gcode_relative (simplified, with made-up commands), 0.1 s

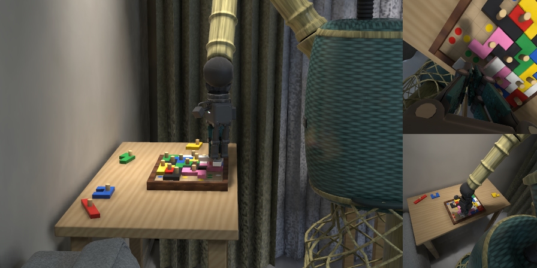R 446 0 87, 0 0 -100, 38 -92 -1, 6. Camera 407 1597 502, 5 -97 -22, -100 -5 0

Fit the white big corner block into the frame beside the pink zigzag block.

G91 G1 X-0.4 Y-0.2 Z-2.1 A0.0 B0.0 C0.8 S0.5
